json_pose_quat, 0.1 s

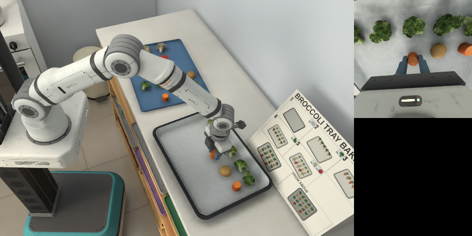R 693 -72 38, 0 1 -100, 45 -89 0, 29. Base. Camera 514 -705 1030, 3 63 -78, 100 0 4
{"arm": {"position": [0.693, -0.072, 0.038], "rotation": [0.003, -0.973, -0.229, -0.002], "gripper": 0.029}, "base": [0.000, 0.000, 0.000]}

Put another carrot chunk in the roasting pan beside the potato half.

{"arm": {"position": [0.694, -0.072, 0.025], "rotation": [0.003, -0.973, -0.229, -0.003], "gripper": 0.044}}
